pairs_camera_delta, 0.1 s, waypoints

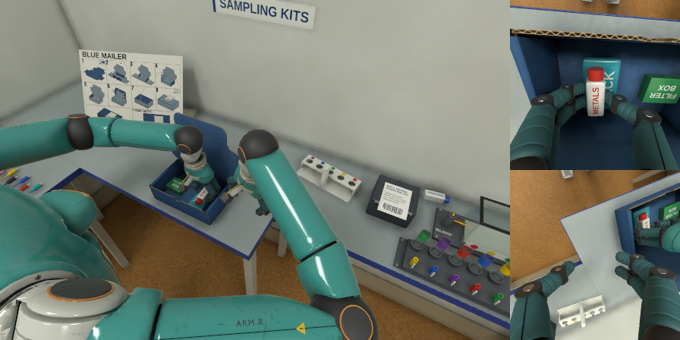R -16 76 711, -9 48 87, -68 -67 30, 59, tips 0 -39 145, 12 38 147, -12 37 146. L -157 72 882, 3 63 78, -88 -36 32, 21, tips 0 20 145, 12 -19 146, -12 -17 147. Base. Camera 724, -1 -69 -72

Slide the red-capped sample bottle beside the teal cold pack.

R: position x=+0 y=+0 z=+0 rotation rx=+0.0 ry=+0.3 rz=-0.3 grip=+1 thumb thumb_x=+0 thumb_y=+0 thumb_z=+0 index index_x=+0 index_y=+0 index_z=+0 middle middle_x=+0 middle_y=+0 middle_z=+0 | L: position x=+0 y=+0 z=+0 rotation rx=-0.2 ry=-0.5 rz=-0.2 grip=+8 thumb thumb_x=+0 thumb_y=+5 thumb_z=+0 index index_x=+0 index_y=-5 index_z=+0 middle middle_x=+0 middle_y=-5 middle_z=+0 | base forward=+1 left=+0 turn_left=+0.0
